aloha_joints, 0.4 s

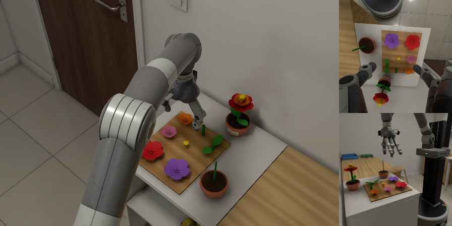R joints -8 34 11 78 -29 82 -91, 662 163 258, -1 0 -100, 7 100 0, 98, tips 0 -63 176, 30 125 157, 0 58 178, -30 125 157. Torso joints 757. Base. Camera -111 -392 1337, 52 41 -75, 61 -79 -1
[-0.140, 0.588, 0.185, 1.367, -0.512, 1.426, -1.581, 0.65, 0.000, -0.063, 0.176, 0.030, 0.125, 0.157, 0.000, 0.058, 0.178, -0.030, 0.125, 0.157, 0.757, 0.000, 0.000, 0.000]

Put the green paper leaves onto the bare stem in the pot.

[-0.116, 0.659, 0.171, 1.257, -0.531, 1.460, -1.629, 0.62, 0.000, -0.060, 0.176, 0.030, 0.125, 0.157, 0.000, 0.057, 0.178, -0.030, 0.125, 0.157, 0.757, 0.000, 0.000, 0.000]
